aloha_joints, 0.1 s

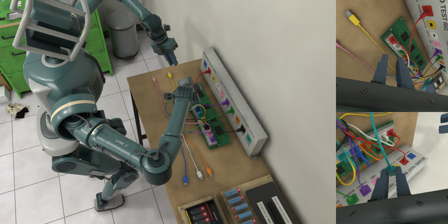R joints 99 56 -101 113 -93 38 -120, 512 -116 177, 45 57 -68, -16 80 57, 15. L joints 109 38 -106 110 -90 55 -67, 485 64 170, 33 -34 -88, 54 -70 47, 17. Torso joints 343. Base. Camera 158 -799 1112, 19 53 -82, 94 -33 0
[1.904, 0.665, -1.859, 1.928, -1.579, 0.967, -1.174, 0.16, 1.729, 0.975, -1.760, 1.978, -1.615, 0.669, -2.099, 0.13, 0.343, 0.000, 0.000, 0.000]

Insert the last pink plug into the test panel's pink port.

[1.950, 0.608, -1.910, 1.968, -1.640, 1.057, -0.947, 0.16, 1.770, 1.026, -1.791, 1.943, -1.586, 0.722, -2.199, 0.00, 0.342, 0.000, 0.000, 0.000]
